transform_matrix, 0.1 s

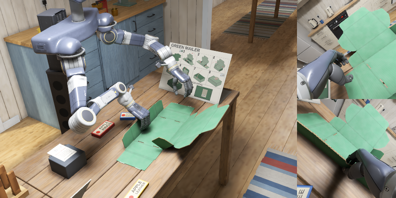R 375 -125 27, 1 5 -100, 99 -10 1, 0, tips 16 41 123, 22 55 125, 3 52 125, -12 50 121, -28 51 109. L 542 53 130, 3 -16 -99, -92 37 -9, 42, tips 15 -19 124, 21 -75 125, 4 -76 125, -13 -76 122, -28 -77 109. Base. Camera 799 -1385 959, -25 83 -50, 96 26 -6
right matrix: 0.103 0.995 0.015 0.375 0.993 -0.104 0.052 -0.125 0.053 0.009 -0.999 0.027; gripper: 0.000; thumb: 0.016 0.041 0.123; index: 0.022 0.055 0.125; middle: 0.003 0.052 0.125; ring: -0.012 0.050 0.121; little: -0.028 0.051 0.109
left matrix: -0.381 -0.924 0.031 0.542 -0.915 0.372 -0.158 0.053 0.135 -0.089 -0.987 0.130; gripper: 0.042; thumb: 0.015 -0.019 0.124; index: 0.021 -0.075 0.125; middle: 0.004 -0.076 0.125; ring: -0.013 -0.076 0.122; little: -0.028 -0.077 0.109
base: 0.000 0.000 0.000

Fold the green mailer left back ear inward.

right matrix: 0.105 0.994 0.011 0.375 0.993 -0.105 0.050 -0.125 0.051 0.005 -0.999 0.025; thumb: 0.019 0.072 0.106; index: 0.019 0.035 0.115; middle: 0.005 0.042 0.119; ring: -0.012 0.047 0.119
left matrix: -0.377 -0.926 0.030 0.551 -0.916 0.368 -0.162 0.054 0.139 -0.089 -0.986 0.126
